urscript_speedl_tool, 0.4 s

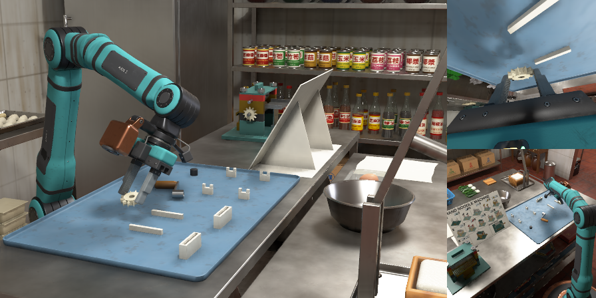R -204 425 1264, -44 84 -32, 71 10 -70, 50. Base. Camera 495, 0 25 97, 100 0 0

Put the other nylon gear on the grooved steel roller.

speedl(in_tool([0.221, -0.118, -0.134, 0.12, 0.45, -0.19]), a=5)
rq_move(162)
set_base([0.000, 0.000, 0.000])
